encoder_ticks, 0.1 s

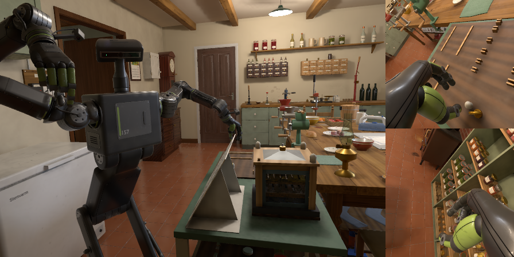R joints 10 117 25 109 112 -78 29, 373 -357 487, 0 0 -100, 100 0 0, 22, tips 15 21 124, 15 72 125, 6 43 74, -10 40 66, -21 39 60. L joints 69 129 -87 128 53 -72 98, 165 607 193, 0 0 -100, -6 -100 0, 37, tips 15 -21 124, 24 -73 126, 6 -73 126, -10 -40 66, -21 -39 59. Torso joints 436. Base. Camera 1014 -582 514, -70 70 -17, 71 70 -4
2165,3381,2334,3294,3319,1156,2382,22,15,21,124,15,72,125,6,43,74,-10,40,66,-21,39,60,2831,3518,1057,3504,2654,1226,3166,37,15,-21,124,24,-73,126,6,-73,126,-10,-40,66,-21,-39,59,436,0,0,2048

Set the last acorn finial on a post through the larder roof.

2164,3382,2335,3294,3319,1157,2382,22,15,21,124,15,72,125,6,43,75,-10,40,66,-21,39,60,2845,3515,917,3471,2557,1294,3236,37,15,-21,124,24,-73,126,6,-73,126,-10,-40,67,-21,-39,59,436,0,0,2048
